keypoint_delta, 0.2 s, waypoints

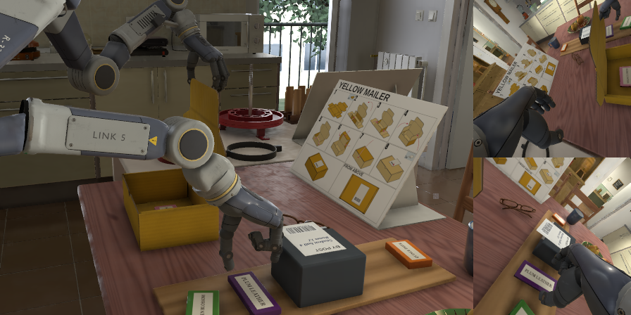R 30 388 713, 0 100 0, 94 0 35, 41, tips 15 8 124, 15 85 125, 6 44 74, -10 40 66, -22 39 59. L -83 214 1311, -3 100 2, -88 -4 47, 47, tips 15 -16 124, 21 -78 125, 4 -78 125, -13 -78 122, -28 -80 110. Base. Camera 1219, 0 30 96, 100 -1 0

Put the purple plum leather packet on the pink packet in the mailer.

R500502500504501501496501498t500500500i500500500m500500500r500500499l500501500 L500500500t500500500i500500500m500500500r500500500l500500500 B500500500
